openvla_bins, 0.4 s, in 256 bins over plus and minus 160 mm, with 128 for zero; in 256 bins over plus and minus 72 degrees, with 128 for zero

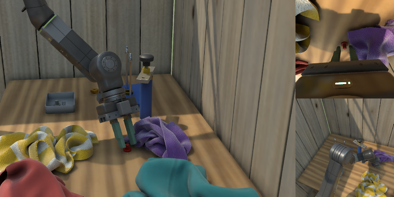R -58 124 1181, 28 96 -2, 78 -21 59, 27. Base. Camera 575, 2 -93 -37

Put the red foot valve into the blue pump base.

128 127 127 128 128 128 18 128 128 128
